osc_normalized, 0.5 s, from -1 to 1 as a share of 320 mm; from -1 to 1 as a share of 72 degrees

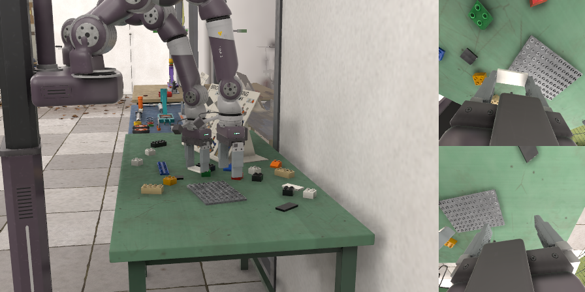R 397 -334 115, -1 0 -100, 0 -100 0, 94. L 370 -112 70, 1 -1 -100, 37 -93 1, 63. Base. Camera -90 -1608 480, 33 92 -22, 94 -34 0

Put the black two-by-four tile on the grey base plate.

[0.001, -0.001, -0.001, 0.002, 0.002, 0.000, -1.00, 0.002, -0.002, -0.001, 0.000, 0.000, 0.000, -0.13, 0.195, -0.253, 0.105]
